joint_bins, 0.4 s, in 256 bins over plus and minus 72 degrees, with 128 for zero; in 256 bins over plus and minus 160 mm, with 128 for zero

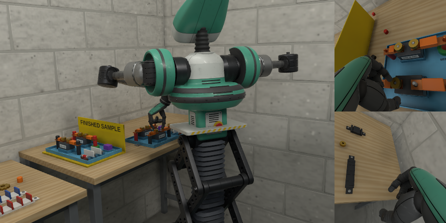R joints 122 87 -122 129 -118 60 -130, 436 -304 192, 0 0 -100, 100 -1 0, 24, tips 15 20 124, 15 74 126, 7 44 74, -10 40 66, -22 39 59. L joints 88 33 -107 128 63 -107 158, 324 104 90, -4 -8 -100, -48 -87 9, 21, tips 15 -21 124, 15 -71 124, 7 -43 74, -10 -40 66, -21 -39 60. Torso joints 328. Base. Camera -1193 642 502, 91 -36 -20, -37 -93 -3

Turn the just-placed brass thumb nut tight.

128 128 128 128 128 128 128 65 128 128 128 128 128 128 128 128 128 128 128 128 128 128 128 143 155 108 149 92 173 47 58 128 128 128 128 128 128 128 128 128 128 128 128 128 128 128 128 128 128 128
